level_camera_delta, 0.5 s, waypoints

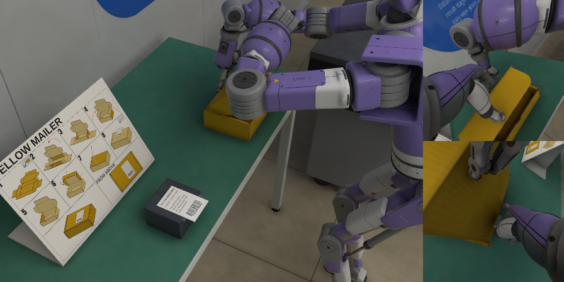R 73 934 1337, 29 89 36, -57 46 -68, 0, tips 26 84 87, 27 147 93, 5 40 64, -10 38 59. L 138 823 1212, 2 100 -2, 62 -3 -78, 73, tips 14 -3 124, 21 -90 125, 4 -90 125, -12 -90 121. Base. Camera 1821, 0 69 72, 100 1 0

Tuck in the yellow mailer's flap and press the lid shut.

R500500500t501500500i500497503m500500500r500500500 L520546491515499513499t501500500i500500500m500500500r500500500 B500500500
